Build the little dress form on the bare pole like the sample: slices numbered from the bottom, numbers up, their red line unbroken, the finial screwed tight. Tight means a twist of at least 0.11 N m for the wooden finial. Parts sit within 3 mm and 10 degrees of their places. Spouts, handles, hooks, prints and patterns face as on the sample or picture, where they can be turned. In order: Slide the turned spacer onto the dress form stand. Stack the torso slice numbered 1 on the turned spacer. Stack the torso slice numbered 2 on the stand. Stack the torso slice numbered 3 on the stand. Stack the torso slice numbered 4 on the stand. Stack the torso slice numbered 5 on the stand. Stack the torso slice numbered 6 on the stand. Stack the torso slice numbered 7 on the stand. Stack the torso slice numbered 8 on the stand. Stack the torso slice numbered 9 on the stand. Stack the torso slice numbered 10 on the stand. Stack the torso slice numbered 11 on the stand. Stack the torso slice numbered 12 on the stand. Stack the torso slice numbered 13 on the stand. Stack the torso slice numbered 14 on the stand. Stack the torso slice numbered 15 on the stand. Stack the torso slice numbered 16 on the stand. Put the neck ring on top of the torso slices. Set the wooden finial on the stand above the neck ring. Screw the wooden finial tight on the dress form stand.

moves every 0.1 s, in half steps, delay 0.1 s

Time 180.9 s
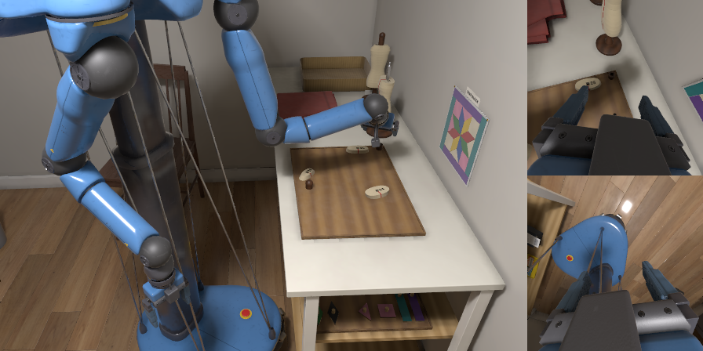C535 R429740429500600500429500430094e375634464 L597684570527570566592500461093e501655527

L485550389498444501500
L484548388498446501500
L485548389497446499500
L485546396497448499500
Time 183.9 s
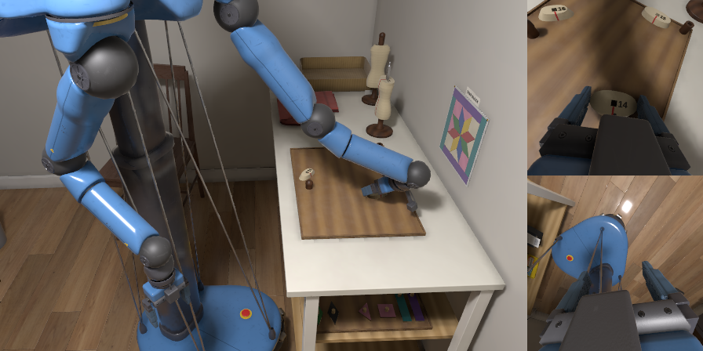C535 R429740429500600500429500430094e375634464 L588715530474571566593500537083e533639510

L500486500
L501468502500502500497
L512444513500514500500
L523424525500528500500
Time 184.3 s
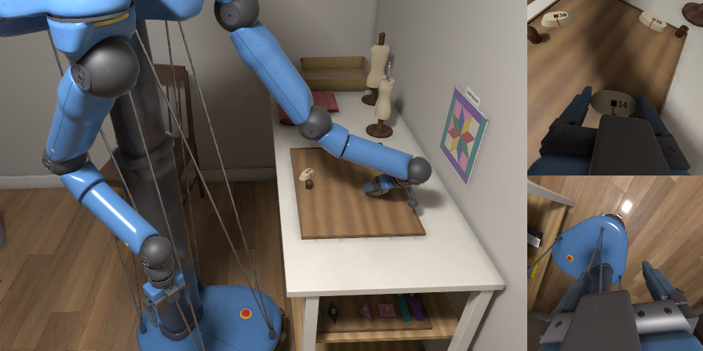C535 R429740429500600500429500430094e375634464 L589710530476571566594500535081e531641511

L535418538500542500500
L543418547502554499500
L547420552503558501497
L549424551503558501500
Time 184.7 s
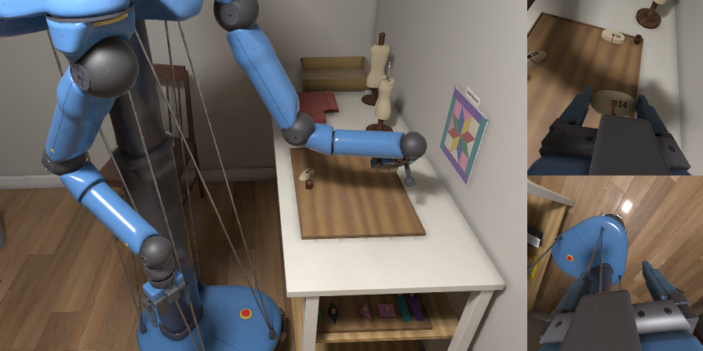C535 R429740429500600500429500430094e375634464 L597692539500571570600500501081e520647515

L550426549502558499500
L550428549502558499500
L548428548502558499500
L548428548502558499500
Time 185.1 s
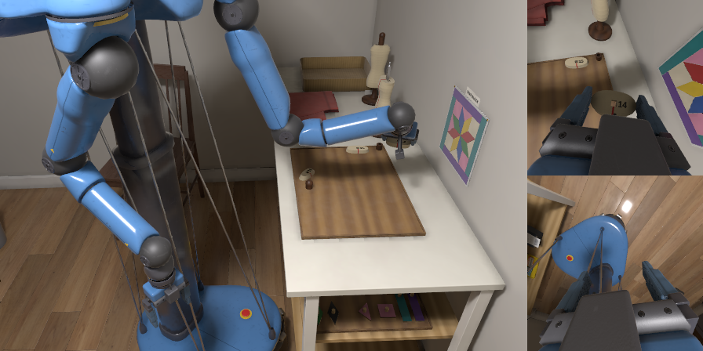C535 R429740429500600500429500430094e375634464 L608676550530571564591500458080e513651520

L549428547500558500500
L549428545500558500500
L546428544502558499500
L546428544502558499500
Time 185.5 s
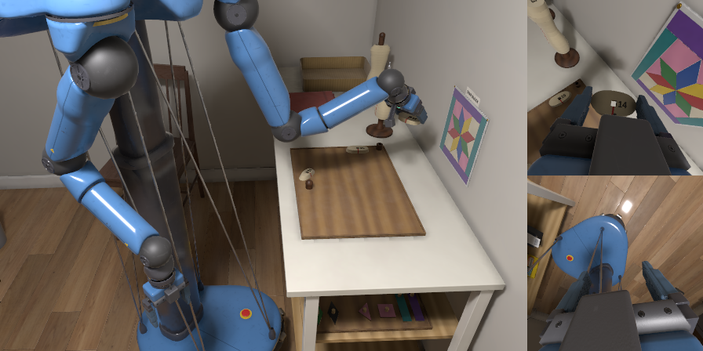C535 R429740429500600500429500430094e375634464 L618660560555571544563500423080e513651526

L546430544500556500500
L543432543500554500500
L536442535502548499500
L528454527502538499500
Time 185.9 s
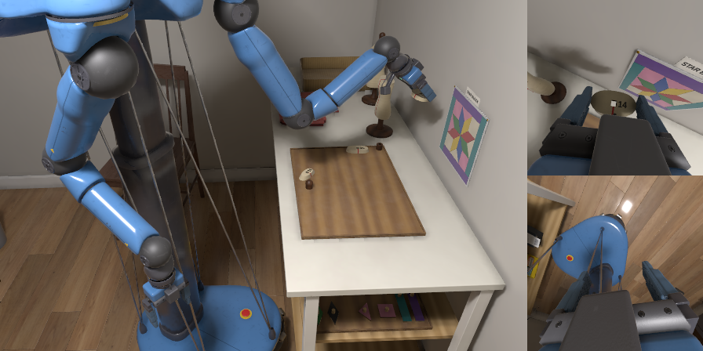C535 R429740429500600500429500430094e375634464 L628645569568571519527500404080e522646536

L520468518500528500500
L513478512500518500500
L505488507500508500500
L501496502
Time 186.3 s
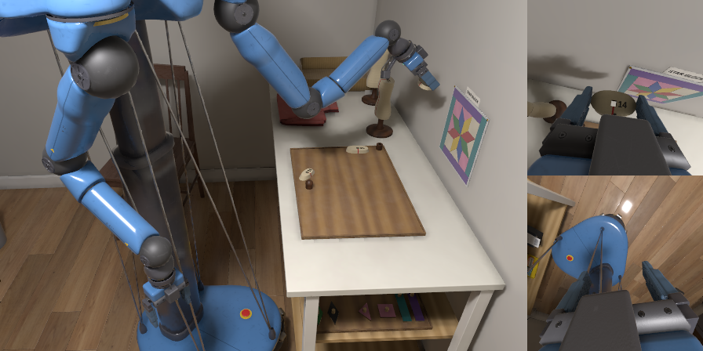C535 R429740429500600500429500430094e375634464 L632638573571570506508500400080e529641544

hold
hold
hold
B498502500
B493507500
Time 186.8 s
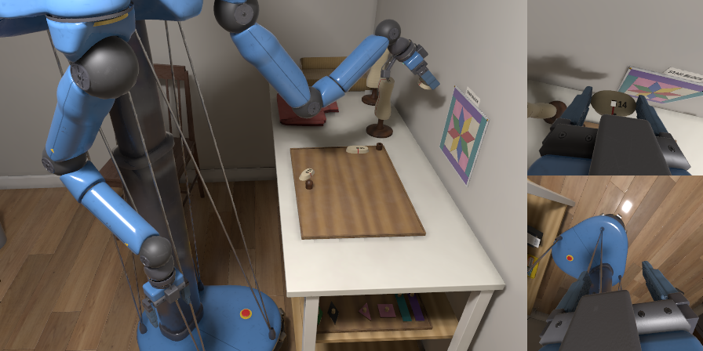C535 R429740429500600500429500430094e375634464 L632638573571570506508500400080e529641544

B488513501
B484518501
B480522501
B476526501
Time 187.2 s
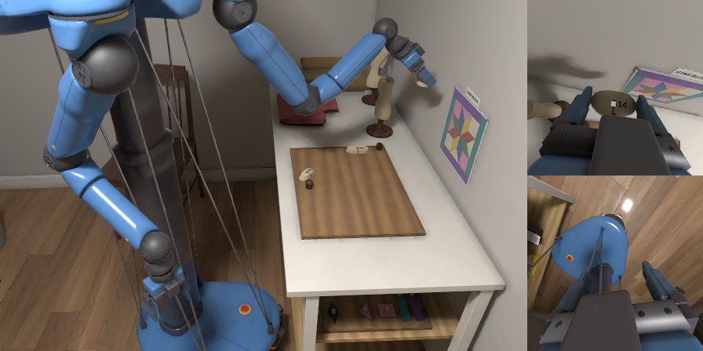C535 R428740435500600501429500430094e374634470 L631638579571570506508501400080e527641551

B473529501
B471530501
B471531502
B470532502
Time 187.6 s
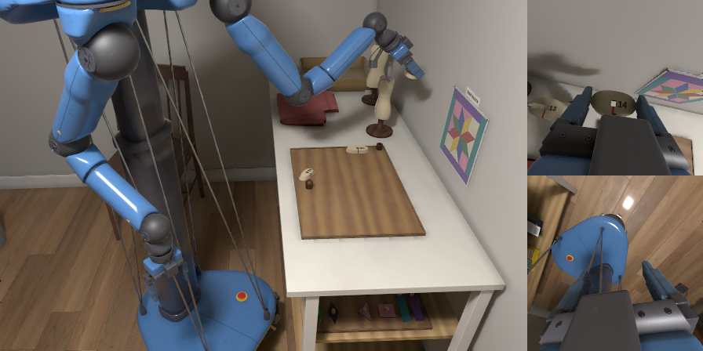C535 R424740452500600500429500429094e370634487 L626639597571571506508500400080e523641568

B470532502
B471531501
B473529501
B476526501
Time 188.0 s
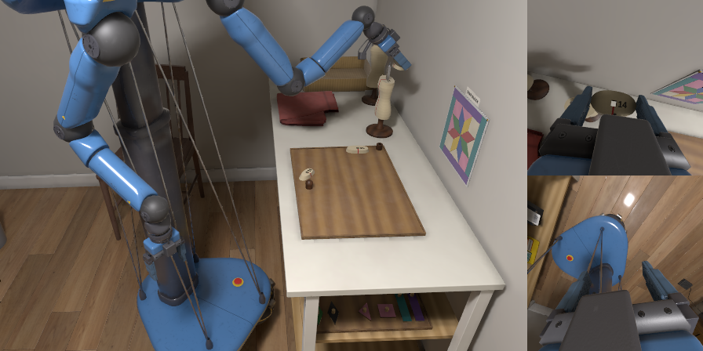C535 R420740471500600500430500429094e366634505 L621638618571570506509500400080e518641587

B479522502
B483519501
B487514500
B492509500
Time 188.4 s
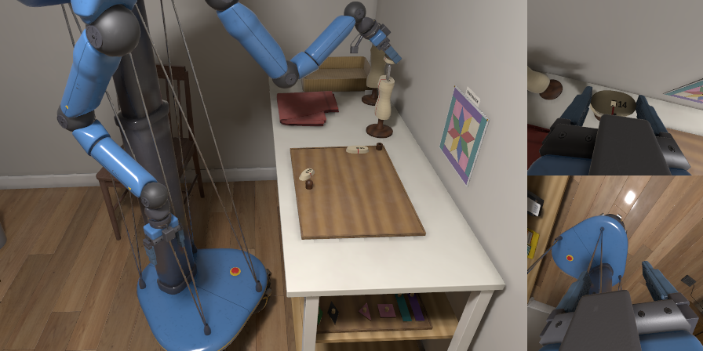C535 R417740485500600500430500429094e362634519 L617638632571570507509500400080e515641601

B496504501
hold
hold
hold
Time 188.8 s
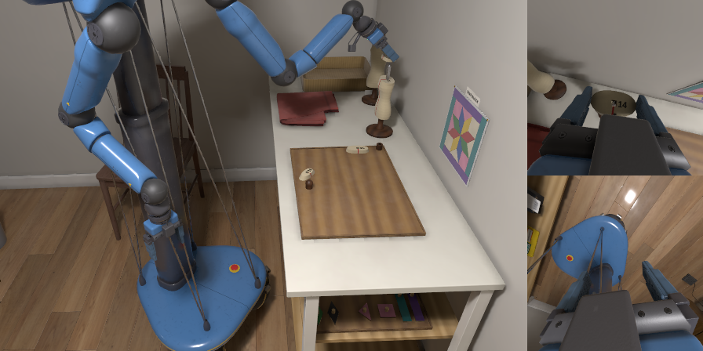C535 R416740488500600500430500429094e362634522 L617639636571570507509500400080e514641605

hold
hold
L503506503500502500500
L509514501
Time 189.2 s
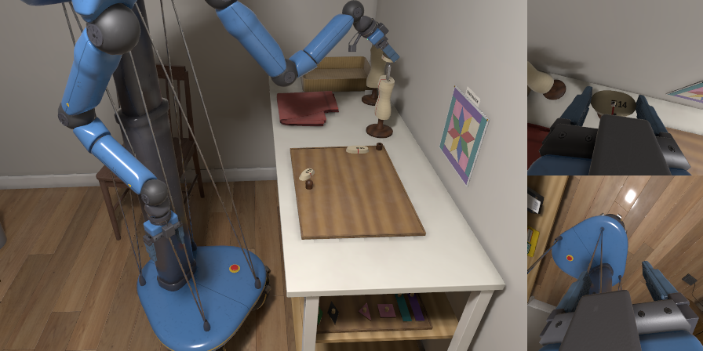C535 R416740488500600500430500429094e362634522 L617638635571570507509500400080e514641605

L508518499500502500500
L503520497
L500522500
L498522501
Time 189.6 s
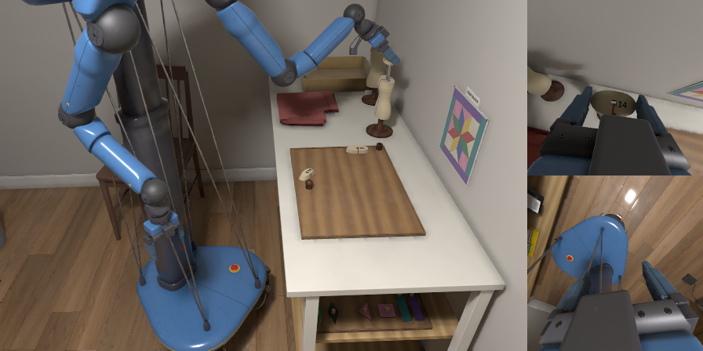C535 R416740488500600500430500429094e362634522 L618642635571570506508500400080e513641605

L498520501
L500524500
L501534502
L499548503
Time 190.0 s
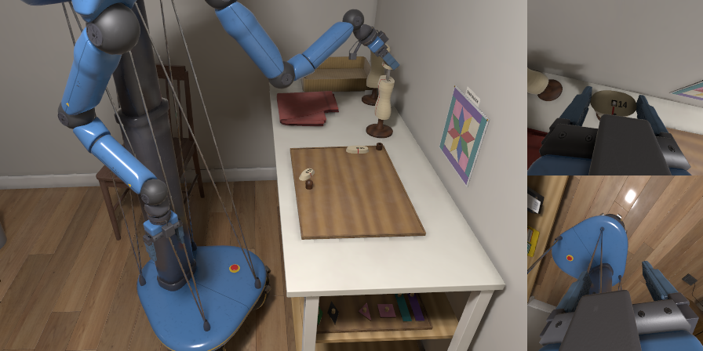C535 R416740488500600500430500429094e362633522 L618646635571570506508500400081e511642604

L500544504
L500538504
L499532503500500500508
L500520500500500500510
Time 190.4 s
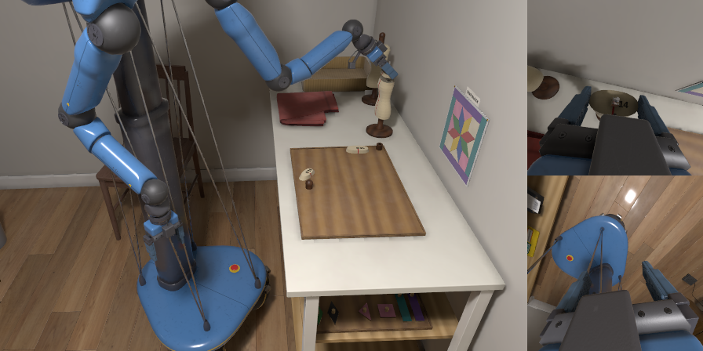C535 R416740488500600500430500429094e362634522 L618656635571571506508500400084e508644603

L500510500
hold
hold
hold
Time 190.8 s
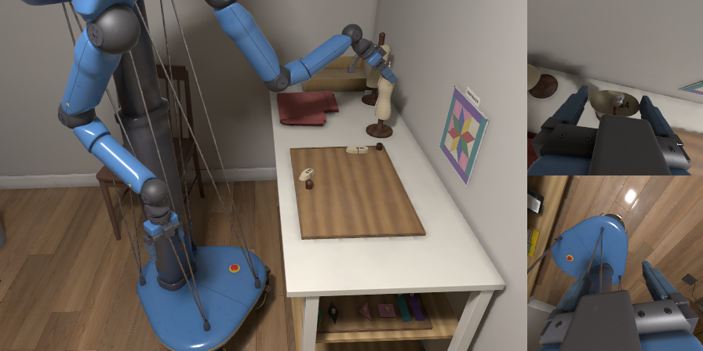C535 R416740488500600500430500429094e362634522 L618659635571571506508500400094e508645602

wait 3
L500498500
hold
hold
L483490496
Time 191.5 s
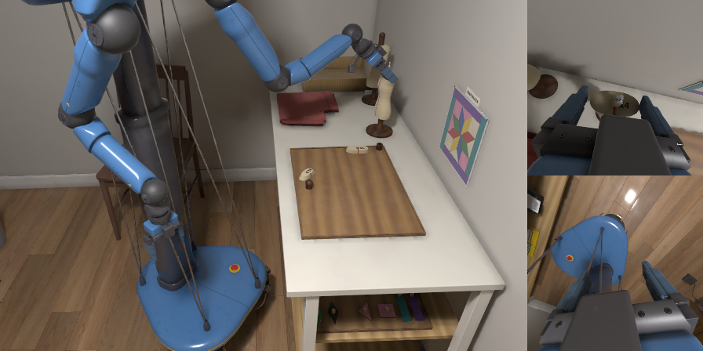C535 R416740488500600500430500429094e362634522 L618659635571571506508500400094e508645602

L463482494500498500500
L444486484500488500500
L434500471500476500500
L442530454500460500500
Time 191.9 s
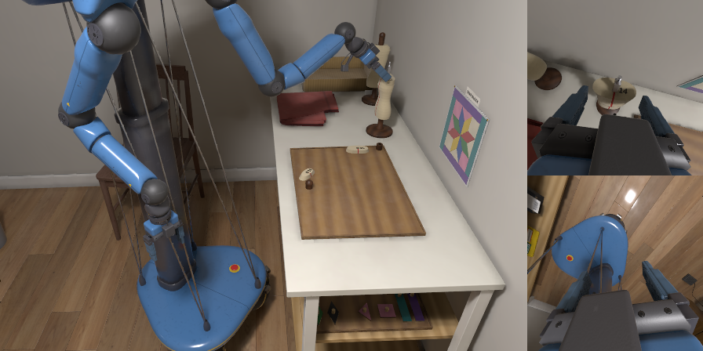C535 R416740488500600500430500429094e362634522 L609656633570570510514500401094e502648600

L458558444498446501500
L469570439500442500500
L471574440500442500500
L471576440500440500500
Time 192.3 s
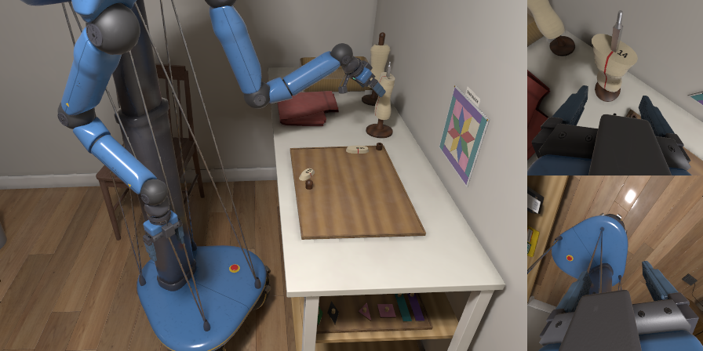C535 R416740488500600500430500429094e362634522 L599669620561571536552500414094e490654589

L471574440500440500500
L471572440500440500500
L469572441500440500500
L471572440500442500500
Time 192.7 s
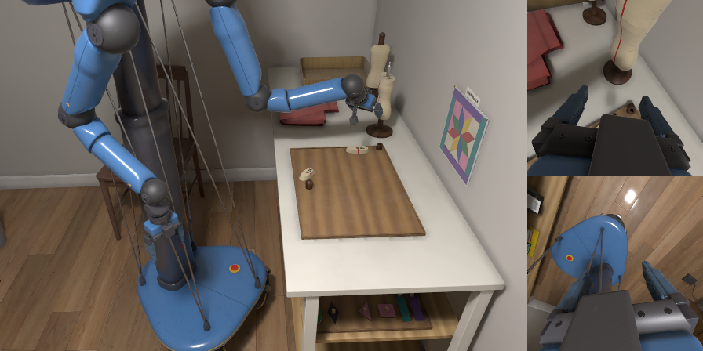C535 R416740488500600500430500429094e362634522 L593685607538570560584500446094e491654582

L472570442497444499500
L475558450497452499500
L479548459498460501500
L485534469498472501500
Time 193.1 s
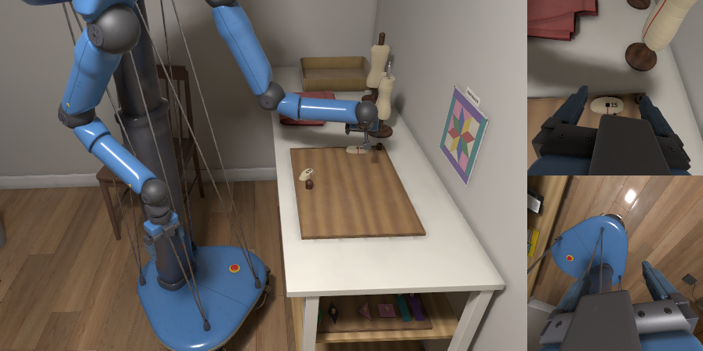C535 R416740488500600500430500429094e362634522 L587699595513570570598500483094e501649575

L490522480498482501500
L494512492500490500500
hold
hold
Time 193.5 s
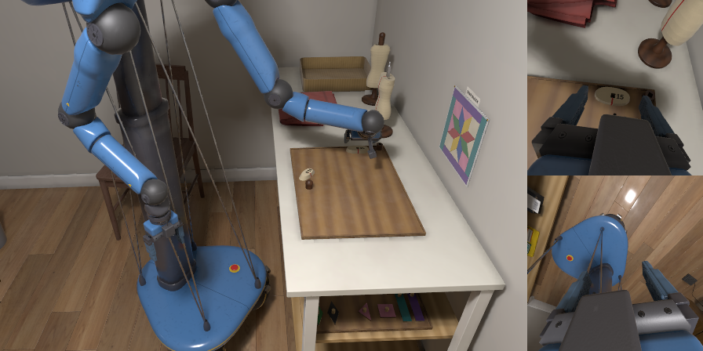C535 R416740488500600500430500429094e362634522 L585704592503570571600500495094e508646572

L500498500
L500500500
L500508506
L501516517
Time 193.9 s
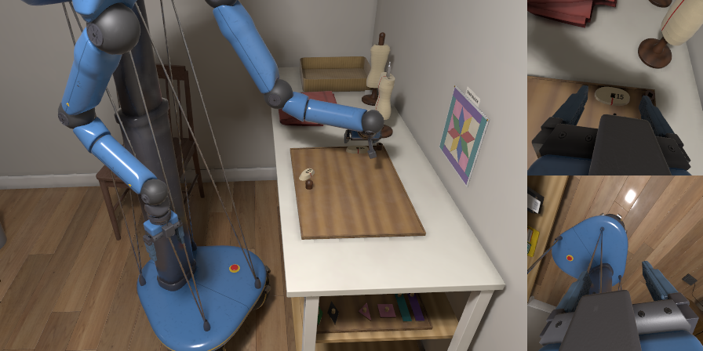C535 R416740488500600500430500429094e362634522 L585704592504570571600500495094e508646572

L502524525
L501530528498500501497
L499532520
L499530509
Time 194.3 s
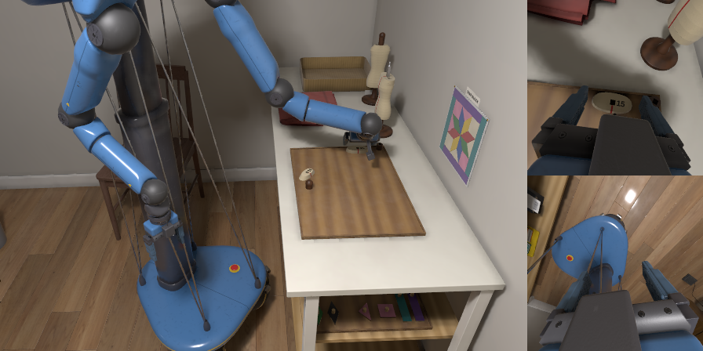C535 R416740488500600500430500429094e362634522 L585710597503571571600500495094e508646573

L501524502
L500518500500500500497
hold
L500502500500500500497
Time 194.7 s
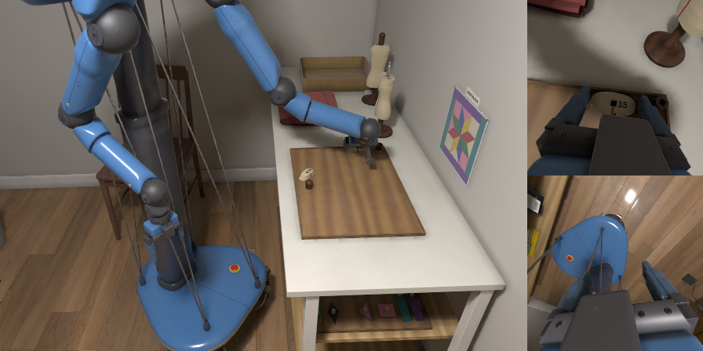C535 R416740488500600500430500429094e362634522 L585715598503571571600500495088e510645573

hold
L500500500499500498497
hold
hold
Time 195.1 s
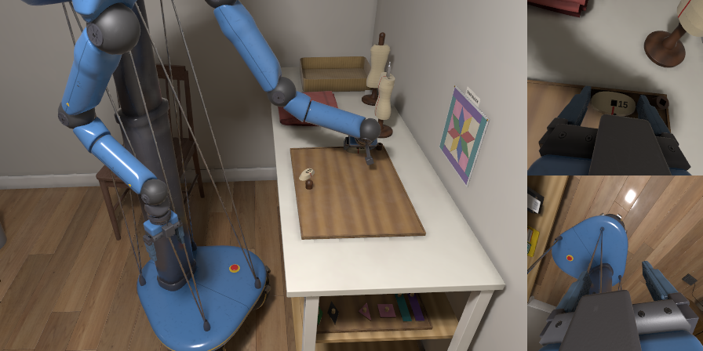C535 R416740488500600500430500429094e362634522 L585715598504571570600500495084e510645573

L500500500500500500497
hold
hold
hold
L501500502500500500497
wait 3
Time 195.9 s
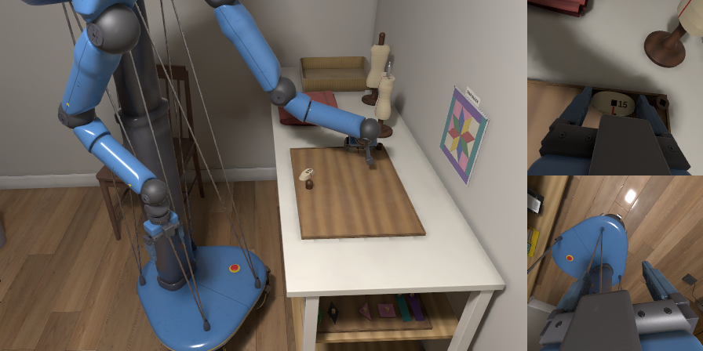C535 R416740488500600500430500429094e362634522 L585715598504571570600500495081e510645574

L500482500500502500500
L501460502500504500500
L506436508500514500500
L512416514500528500500
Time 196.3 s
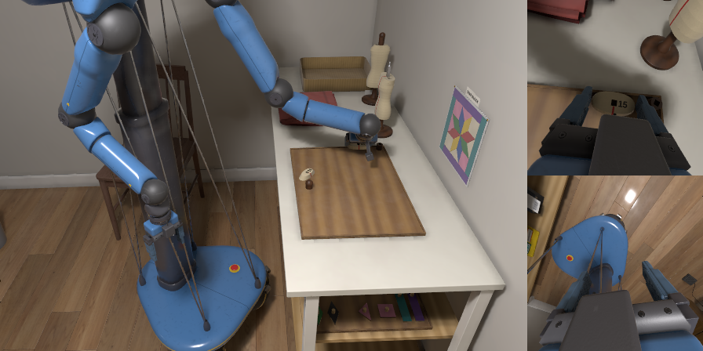C535 R416740488500600500430500429094e362634522 L586709598506571570600500492081e508646574

L522402521500544500500
L526396526503554501500
L528398527503556501500
L528402527502558499500
